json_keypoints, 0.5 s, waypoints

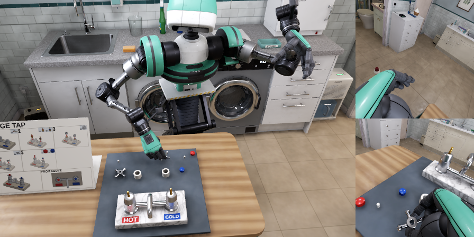R 402 -247 49, -3 38 -92, 100 5 -1, 7, tips 15 29 124, 16 60 125, 6 43 70, -10 40 61, -21 40 55. L 525 191 480, 43 -65 -63, -72 -67 19, 96, tips 15 12 123, 21 -106 124, 4 -106 125, -13 -107 122, -28 -104 102. Base. Camera 1210 -414 923, -75 22 -63, 28 96 -1
{"right": {"points": [404.9, -293.3, 159.9, 388.2, -248.0, 49.3, 415.5, -246.7, 49.0], "thumb": [14.6, 29.2, 124.1], "index": [15.5, 59.6, 125.4], "middle": [6.4, 43.4, 69.8], "ring": [-9.7, 40.3, 61.5], "little": [-20.9, 40.2, 55.4]}, "left": {"points": [473.3, 268.9, 555.9, 483.2, 152.6, 491.5, 566.9, 229.8, 469.4], "thumb": [15.0, 12.0, 123.1], "index": [21.1, -105.6, 124.2], "middle": [4.0, -106.2, 125.3], "ring": [-12.6, -106.9, 121.5], "little": [-28.1, -104.4, 102.2]}, "base": [0.0, 0.0, 0.000]}

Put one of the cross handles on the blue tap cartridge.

{"right": {"points": [478.8, -310.6, 241.8, 491.4, -266.2, 130.6, 508.9, -275.8, 130.6], "thumb": [17.0, 52.4, 116.3], "index": [19.3, 37.8, 116.5], "middle": [6.4, 43.5, 65.0], "ring": [-9.6, 41.1, 56.8], "little": [-21.2, 41.0, 52.3]}, "left": {"points": [473.6, 269.1, 555.8, 483.5, 152.8, 491.4, 567.1, 230.1, 469.3]}}
